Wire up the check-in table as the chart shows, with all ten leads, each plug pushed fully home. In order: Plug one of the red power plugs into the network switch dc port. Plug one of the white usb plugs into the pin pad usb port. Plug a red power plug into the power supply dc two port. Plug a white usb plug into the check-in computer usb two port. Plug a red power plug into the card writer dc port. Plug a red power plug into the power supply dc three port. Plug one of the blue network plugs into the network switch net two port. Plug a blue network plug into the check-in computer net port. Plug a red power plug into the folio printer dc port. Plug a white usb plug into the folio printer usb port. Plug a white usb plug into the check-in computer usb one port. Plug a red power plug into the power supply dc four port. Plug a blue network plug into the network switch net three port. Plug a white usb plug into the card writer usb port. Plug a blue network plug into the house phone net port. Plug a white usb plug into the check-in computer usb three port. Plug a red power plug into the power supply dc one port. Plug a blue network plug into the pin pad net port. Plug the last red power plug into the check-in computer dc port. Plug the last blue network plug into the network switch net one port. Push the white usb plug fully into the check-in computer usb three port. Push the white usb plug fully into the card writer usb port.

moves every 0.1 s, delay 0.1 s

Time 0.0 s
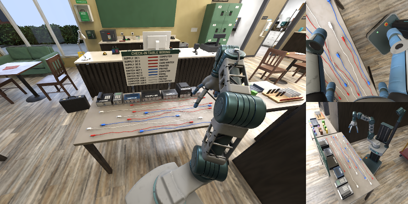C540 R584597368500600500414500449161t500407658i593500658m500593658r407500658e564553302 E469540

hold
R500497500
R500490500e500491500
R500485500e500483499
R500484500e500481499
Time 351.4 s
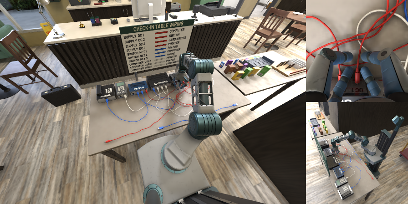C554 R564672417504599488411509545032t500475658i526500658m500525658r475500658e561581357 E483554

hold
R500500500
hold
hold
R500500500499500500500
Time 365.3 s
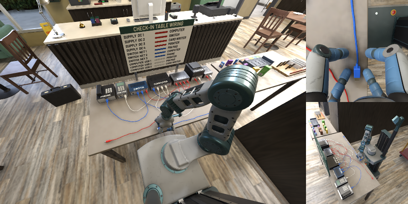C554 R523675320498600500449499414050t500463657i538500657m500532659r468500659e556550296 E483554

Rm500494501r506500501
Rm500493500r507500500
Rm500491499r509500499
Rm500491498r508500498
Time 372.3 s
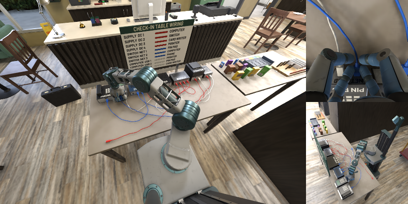C554 R435670382498600509412494547016t500485653i512500651m500519658r480500658e494581340 E483554

R498500507t500516491r536500476
R499499502502500502500t500509495i487500491
R501499498503501502500t500502499i496500497m500471482r529500483
R501499497t500497502i504500502m500479489r521500489
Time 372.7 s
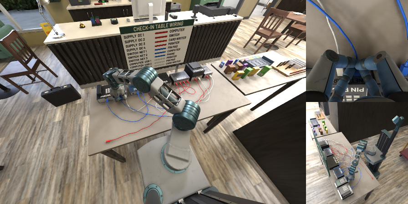C554 R436670381496599512412491547013t500488651i507500648m500519658r480500658e496580338 E483554

R501499498501500500500t500491505i512500506m500488495r512500495
Rt500489505i516500507m500493497r507500497
Rt500495502i508500504m500487494r513500494
Rt500508496i490500494m500474485r526500486
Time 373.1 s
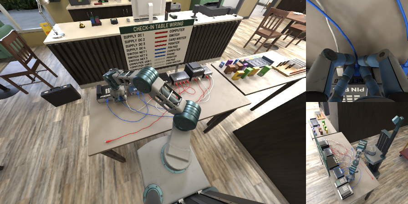C554 R436670380496599512412491547024t500478655i519500654m500521659r479500658e496580338 E483554

Rt500519490i474500484m500462475r537500476
Rr537500475
Rt500509495i486500492
Rt500502499i497500498m500471482r529500483
Rt500496502i505500503m500479489r520500489
Rt500490505i513500506m500488495r511500495
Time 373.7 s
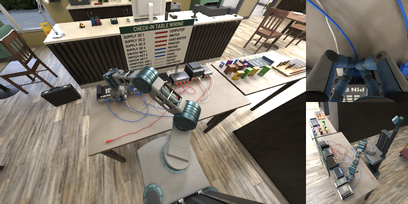C554 R436670381496599512412491547013t500488651i507500648m500519658r480500658e496580338 E483554

Rt500488505i516500507m500493497r507500497
Rt500497502i505500503m500484493r515500493
Rt500510495i486500493m500471483r529500484
Rt500519489i473500483m500462474r538500475
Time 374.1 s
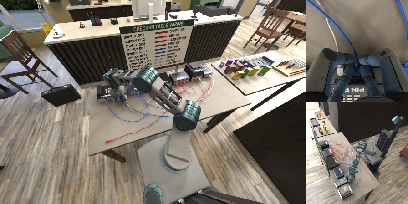C554 R436670380496599512412491547019t500482654i516500653m500520659r479500658e496580338 E483554

Ri478500486
Rt500508495i489500492m500464475r536500476
Rt500501500i498500499m500472483r528500484
Rt500495503i506500504m500480490r520500490
Rt500490505i514500507m500489495r510500495
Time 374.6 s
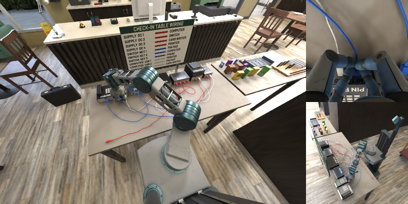C554 R436670381496599512412491547016t500485652i509500649m500520659r479500658e496580338 E483554

Rt500489505i516500507m500493497r507500497
Rt500498501i505500502m500484492r516500493
Rt500511494i486500492m500471483r529500484
Rt500519489i473500483m500462474r538500475
